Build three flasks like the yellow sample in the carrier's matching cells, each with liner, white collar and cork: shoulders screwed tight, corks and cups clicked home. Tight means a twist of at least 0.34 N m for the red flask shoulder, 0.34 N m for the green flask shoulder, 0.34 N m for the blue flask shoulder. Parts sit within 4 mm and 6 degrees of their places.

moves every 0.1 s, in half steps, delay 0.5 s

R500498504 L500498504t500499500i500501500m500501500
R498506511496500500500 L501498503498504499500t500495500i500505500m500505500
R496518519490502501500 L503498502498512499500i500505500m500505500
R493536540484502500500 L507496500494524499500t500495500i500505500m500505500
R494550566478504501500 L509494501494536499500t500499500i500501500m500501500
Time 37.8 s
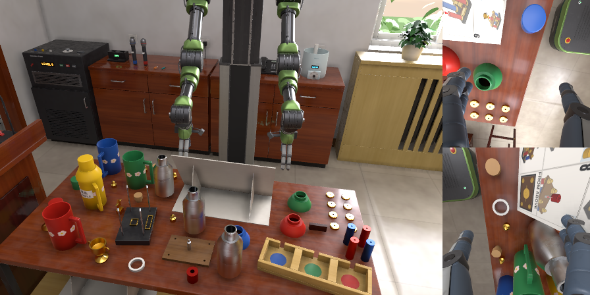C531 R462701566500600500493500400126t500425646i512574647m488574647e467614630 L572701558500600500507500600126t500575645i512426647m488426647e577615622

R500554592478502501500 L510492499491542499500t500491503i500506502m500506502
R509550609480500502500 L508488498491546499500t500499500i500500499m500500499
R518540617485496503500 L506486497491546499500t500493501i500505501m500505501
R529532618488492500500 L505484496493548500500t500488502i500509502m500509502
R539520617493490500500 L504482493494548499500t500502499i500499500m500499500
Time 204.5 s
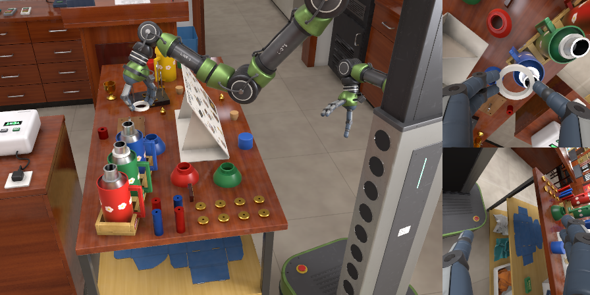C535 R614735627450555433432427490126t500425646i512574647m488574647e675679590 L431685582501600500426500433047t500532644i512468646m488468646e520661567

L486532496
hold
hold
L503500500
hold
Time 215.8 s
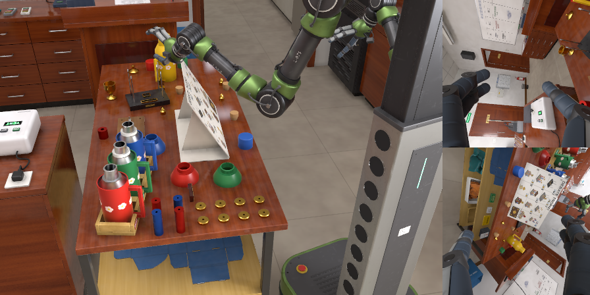C535 R614671670420560493451430448126t500425646i512574647m488574647e671678599 L439656644431506572513599504078t500548645i512453646m488453646e543673565

L550482518534502465500
L551484516532502464500
L551484516531504465500
L553486515529504464500
L556484515528506462500
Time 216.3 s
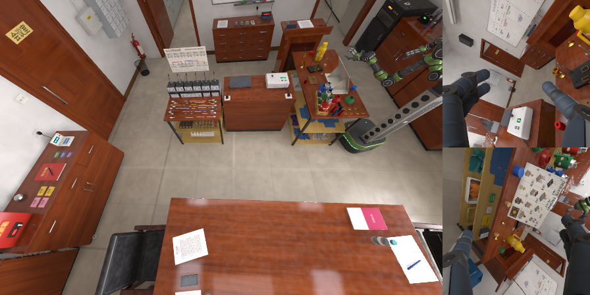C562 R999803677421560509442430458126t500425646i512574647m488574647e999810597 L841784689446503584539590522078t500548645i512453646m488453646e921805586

L559484503519506456500
L560484504517508455500
L560486501517508455500
L560484501517510455500
L561484499514510455500
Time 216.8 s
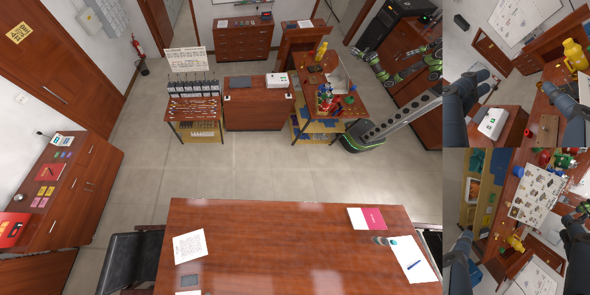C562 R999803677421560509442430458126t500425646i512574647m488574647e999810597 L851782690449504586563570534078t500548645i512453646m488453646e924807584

L565484497514512455500
L566484496513512454500
L566484496512514456500
L565482495509514456500
L558486494507512462500
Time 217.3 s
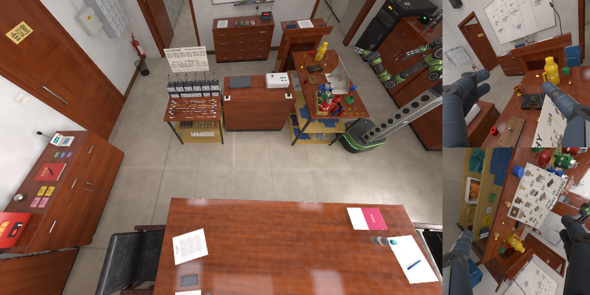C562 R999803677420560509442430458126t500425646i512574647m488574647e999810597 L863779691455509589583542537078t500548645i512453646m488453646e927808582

L545488494505510471500
L526492495
hold
L504498498501502498500
hold
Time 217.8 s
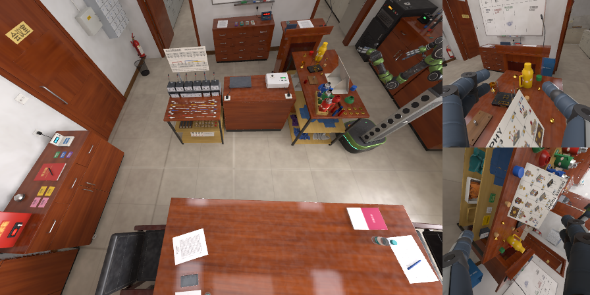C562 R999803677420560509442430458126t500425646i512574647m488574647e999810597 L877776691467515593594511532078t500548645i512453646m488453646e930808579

hold
hold
hold
hold
hold
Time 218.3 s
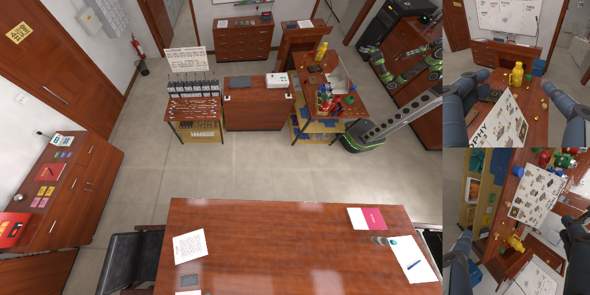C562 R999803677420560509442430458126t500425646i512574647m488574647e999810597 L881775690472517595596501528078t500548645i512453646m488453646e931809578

L500500497
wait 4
B494500504
B485501511
L502496494 B473501520
B462502527
B452502534
B444502540
B437501545
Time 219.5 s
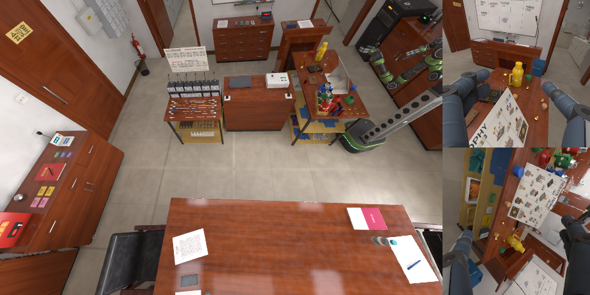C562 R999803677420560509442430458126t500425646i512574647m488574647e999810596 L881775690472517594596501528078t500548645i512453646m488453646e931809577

B432501549
B430501551
B429501552
B429501551
B432502549
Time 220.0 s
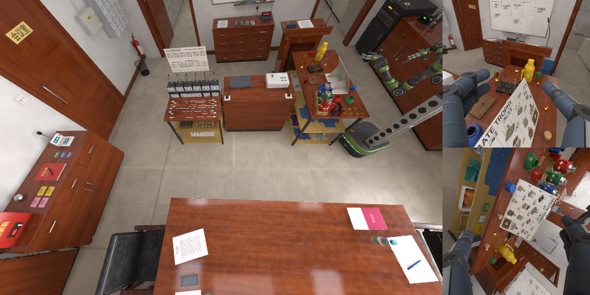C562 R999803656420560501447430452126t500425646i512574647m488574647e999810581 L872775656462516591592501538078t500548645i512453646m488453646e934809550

B437502545
B444502540
B452501535
B462501528
B473501520
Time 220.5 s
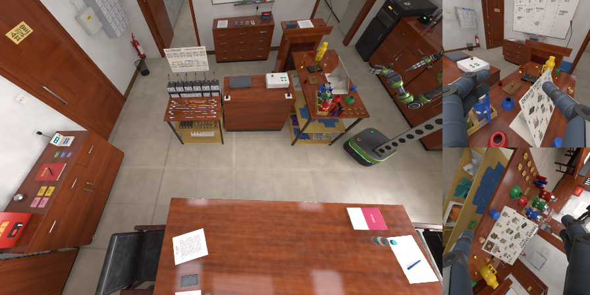C562 R990803620421560486456430444126t500425646i512574647m488574647e999810555 L865775597447516583584501554078t500548645i512453646m488453646e945809504

B484501512
B494502506
B502506508
B508514517
B511523530
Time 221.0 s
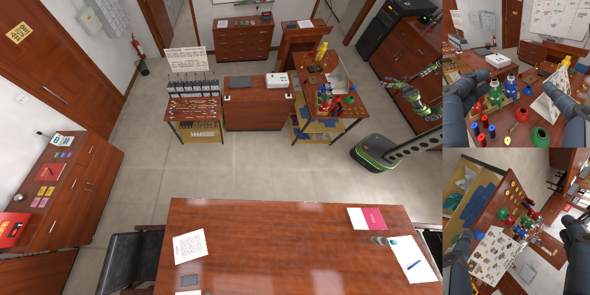C562 R987803591424560476464430438126t500425646i512574647m488574647e999810536 L867775551436516575576501565078t500548645i512453646m488453646e958809470

B514532541
B517540551
B520547559
B522553567
B524558574
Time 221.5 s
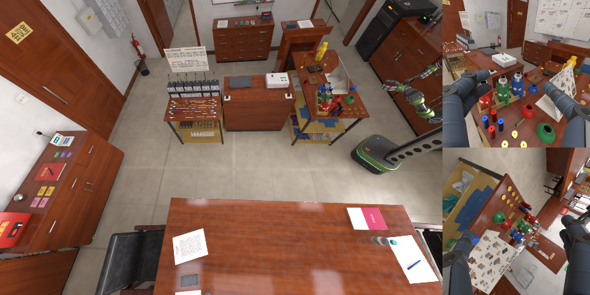C562 R983803586425560472467429437126t500425646i512574647m488574647e999810533 L864775542433516572573501568078t500548645i512453646m488453646e958809463

B525561579
B526564582
R502498494 B526566584
B526567584
B526566583
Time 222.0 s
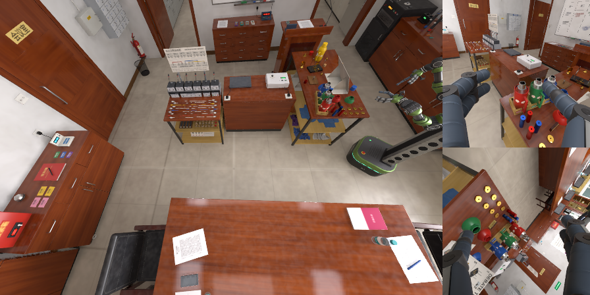C562 R941803568431560459479430432126t500425646i512574647m488574647e999810530 L833775502420517558559501581078t500548645i512453646m488453646e941809443

B526563580
B524559576
B522554570
B520549563
B518542554
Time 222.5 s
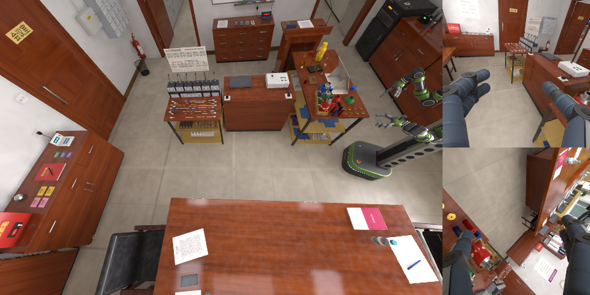C562 R886803527446560441500430429126t500425646i512574647m488574647e976810513 L801775432407517533534501594078t500548645i512453646m488453646e921809407

B515534545
B512526534
B509518523
B505509511
hold
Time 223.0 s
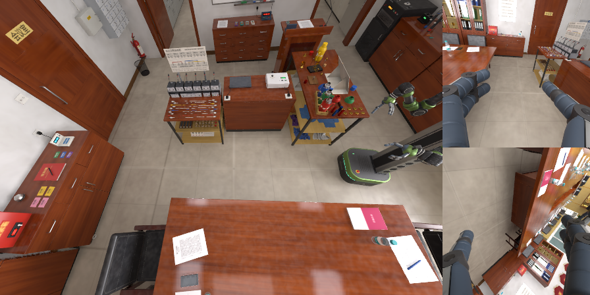C562 R848803476463560429518430431126t500425646i512574647m488574647e938810487 L790775363402517508508501600078t500548645i512453646m488453646e913809370

hold
hold
hold
hold
hold
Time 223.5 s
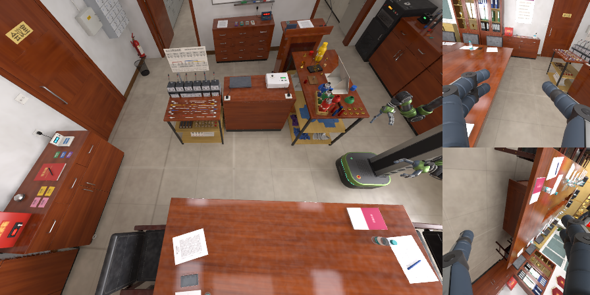C562 R836803452471560426526430433126t500425646i512574647m488574647e925810473 L791775333401517497497501600078t500548645i512453646m488453646e913809354

hold
hold
hold
hold
B502500500
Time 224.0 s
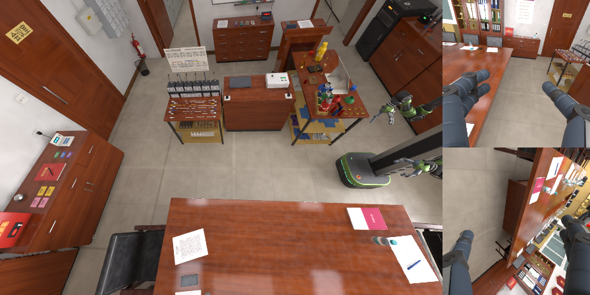C562 R836803453471560425526430434126t500425646i512574647m488574647e925810474 L791775335401516497497501600078t500548645i512453646m488453646e912809354

B505500500
B508500500
B511500500
B514500500
B518500500
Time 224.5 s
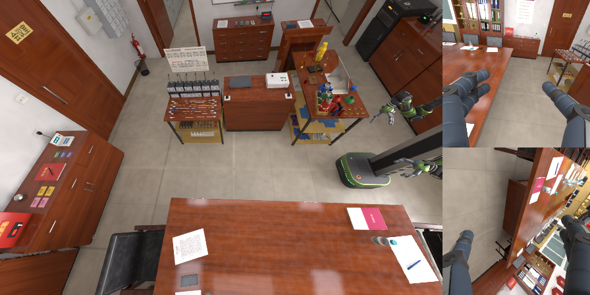C562 R836803453471560425526430434126t500425646i512574647m488574647e925810474 L791775334401516497497501600078t500548645i512453646m488453646e912809354

B521500500
B524500500
B526501500
B529501500
B532500500
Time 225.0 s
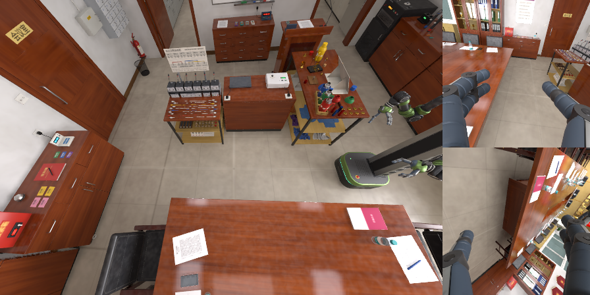C562 R832803453471560425526430434126t500425646i512574647m488574647e920810474 L787775334401516497497501600078t500548645i512453646m488453646e908809355

B535500500
B538500500
B540501500
B543500500
B545501500
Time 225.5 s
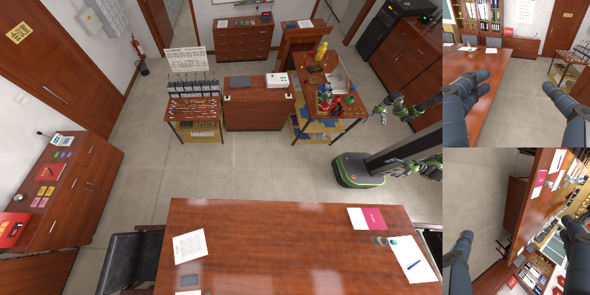C562 R819803453471560425526430434126t500425646i512574647m488574647e908810474 L774775335401516497497501600078t500548645i512453646m488453646e896809355

B548500500
B550501500
B553500500
B555501500
B556500500
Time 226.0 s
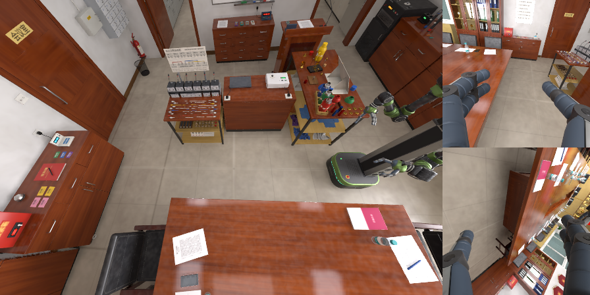C562 R800803454471560425526430434126t500425646i512574647m488574647e888810475 L755775336401517497497501600078t500548645i512453646m488453646e876809356

B558501500
B560501500
B562501500
B563500500
B564500500
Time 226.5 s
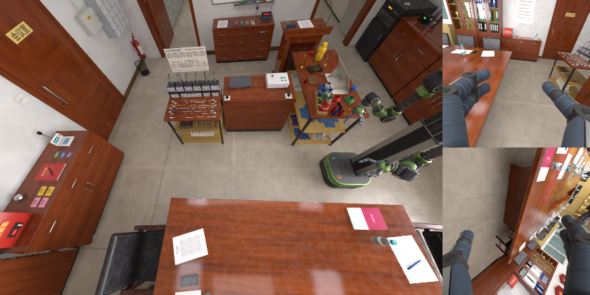C562 R774803455471560425526430434126t500425646i512574647m488574647e862810476 L729775336401516497497501600078t500548645i512453646m488453646e850809357

B565501500
B567501500
B568501500
B569500500
B569501500
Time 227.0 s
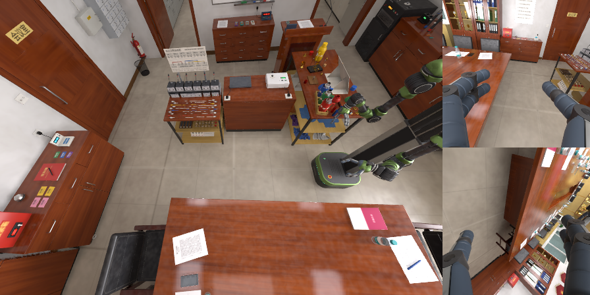C562 R743803456471560425526430434126t500425646i512574647m488574647e831810477 L698775337401516497497501600078t500548645i512453646m488453646e819809358

B570501500
B570501500
B570500500
B570500500
B571501500
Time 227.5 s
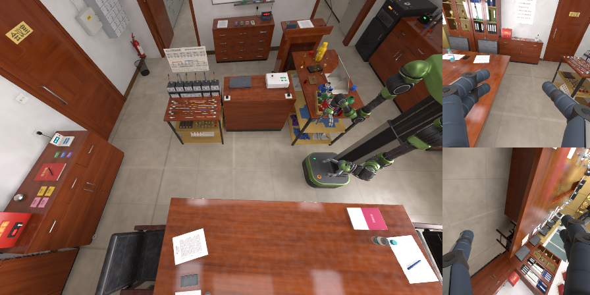C562 R709803457471560425526430434126t500425646i512574647m488574647e797810478 L664775339401517497497501600078t500548645i512453646m488453646e785809359

B571501500
B570501500
B569500500
B569501500
B568501500
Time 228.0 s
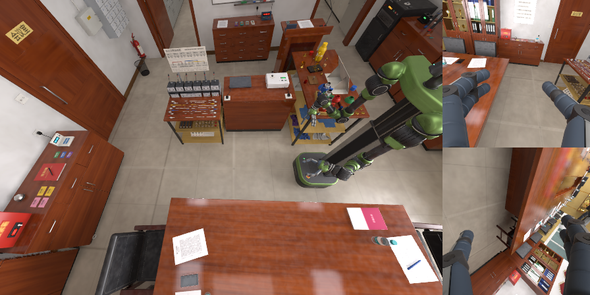C562 R673803459471560425526430434126t500425646i512574647m488574647e761810480 L628775340401517497497501600078t500548645i512453646m488453646e749809360

B567501500
B566500500
B566500500
B564500500
B563501500
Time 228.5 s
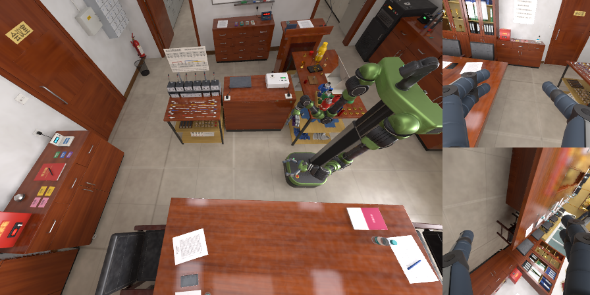C562 R637803460471560425526430434126t500425646i512574647m488574647e726810481 L592775341401517497497501600078t500548645i512453646m488453646e713809362

B561501500
B559501500
B557500500
B556500500
B554500500
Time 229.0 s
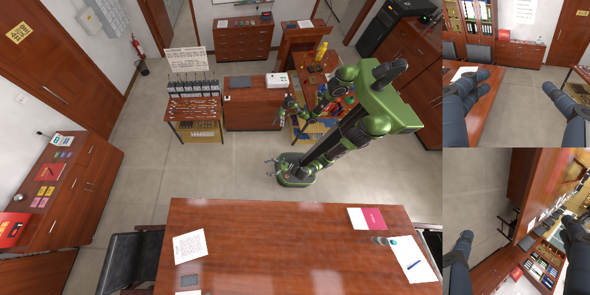C562 R603803461471560425526430434126t500425646i512574647m488574647e692810482 L558775343401517497497501600078t500548645i512453646m488453646e680809363

B551501500
B549501500
B547501500
B545500500
B542500500
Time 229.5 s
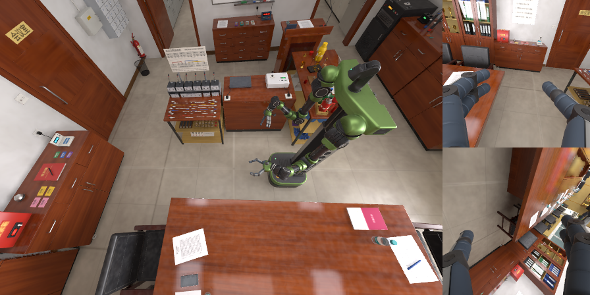C562 R573803462471560425526430434126t500425646i512574647m488574647e662810483 L528775344401516497497501600078t500548645i512453646m488453646e650809364

B540500500
B537501500
B534500500
B531500500
B528500500
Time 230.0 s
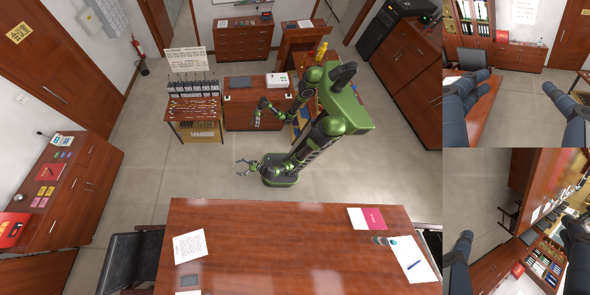C562 R548803463471560425526430434126t500425646i512574647m488574647e637810484 L503775344401517497497501600078t500548645i512453646m488453646e625809365

B525501500
B522500500
B520500500
B517500500
B513500500
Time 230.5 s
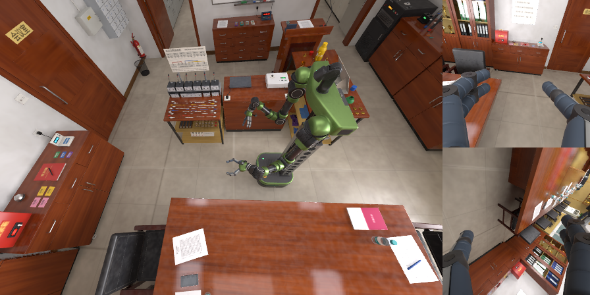C562 R530803464471560425526430434126t500425646i512574647m488574647e618810485 L485775345401517497497501600078t500548645i512453646m488453646e606809366

B510500500
B507500500
hold
B502500500
B503500500
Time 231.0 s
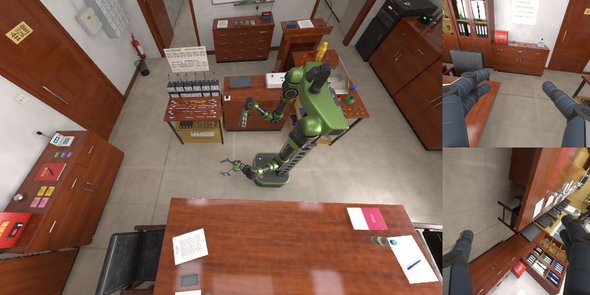C562 R519803464471560425526430434126t500425646i512574647m488574647e607810485 L474775346401517497497501600078t500548645i512453646m488453646e595809366

B506500500
B509500500
B513501499
B517501499
B521500500
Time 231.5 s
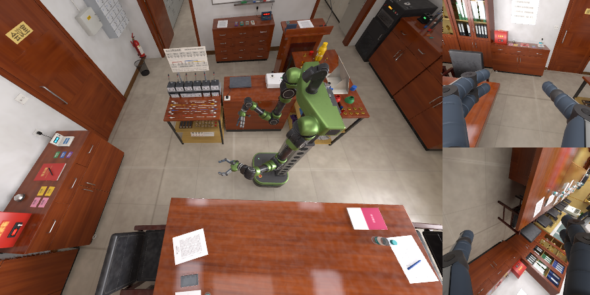C562 R515803464471560425526430434126t500425646i512574647m488574647e604810485 L470775346401516497497501600078t500548645i512453646m488453646e592809366

B524500500
B527500500
B529501500
B533501500
B536501500
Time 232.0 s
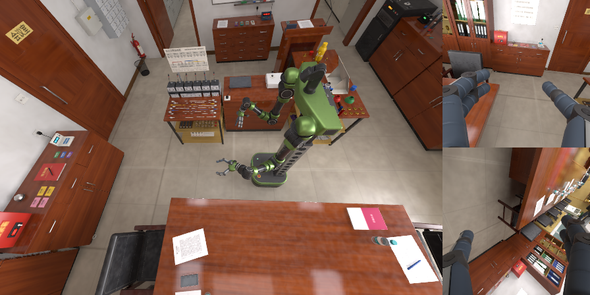C562 R510803465471560425526430434126t500425646i512574647m488574647e599810485 L465775346401516497497501600078t500548645i512453646m488453646e586809366

B539500500
B542501500
B545501499
B547501499
B549500500
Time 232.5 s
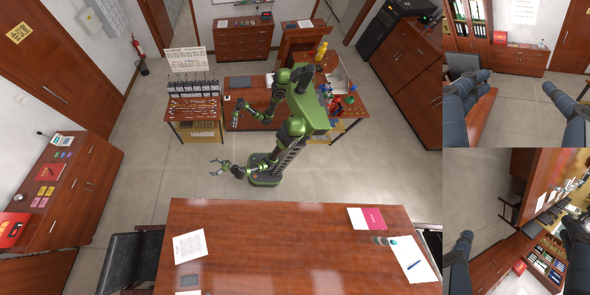C562 R496803465471560425526430434126t500425646i512574647m488574647e585810486 L451775347401516497497501600078t500548645i512453646m488453646e572809366

B552501500
B555501500
B557501499
B558501500
B560501500
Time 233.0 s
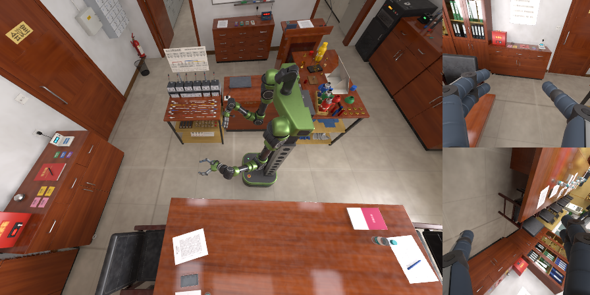C562 R474803466471560425525430434126t500425646i512574647m488574647e563810486 L429775347401517497498501600078t500548645i512453646m488453646e550809367

B562501500
B564501499
B565501499
B566501500
B567501500
